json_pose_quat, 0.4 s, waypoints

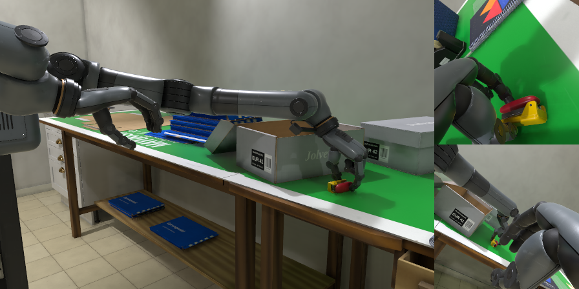R 419 236 1038, 9 57 -81, 15 80 58, 35, tips 17 21 123, 26 73 124, 6 73 124, -15 73 121. L 604 699 877, -2 14 -99, -99 -15 0, 11, tips 11 -25 122, 25 -61 123, 6 -44 65, -13 -42 58. Camera 1017 -96 1157, -73 65 -21, 66 75 -1
{"right": {"position": [0.419, 0.236, 1.038], "rotation": [0.022, 0.084, 0.949, 0.303], "gripper": 0.035, "thumb": [0.017, 0.021, 0.123], "index": [0.026, 0.073, 0.124], "middle": [0.006, 0.073, 0.124], "ring": [-0.015, 0.073, 0.121]}, "left": {"position": [0.604, 0.699, 0.877], "rotation": [0.046, -0.757, 0.649, 0.055], "gripper": 0.011, "thumb": [0.011, -0.025, 0.122], "index": [0.025, -0.061, 0.123], "middle": [0.006, -0.044, 0.065], "ring": [-0.013, -0.042, 0.058]}}

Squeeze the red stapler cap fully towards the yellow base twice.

{"right": {"position": [0.420, 0.238, 1.037], "rotation": [0.023, 0.084, 0.947, 0.310], "gripper": 0.036}, "left": {"position": [0.605, 0.700, 0.880], "rotation": [0.043, -0.771, 0.632, 0.062], "gripper": 0.014, "thumb": [0.011, -0.023, 0.123], "index": [0.025, -0.064, 0.123], "ring": [-0.013, -0.040, 0.059]}}
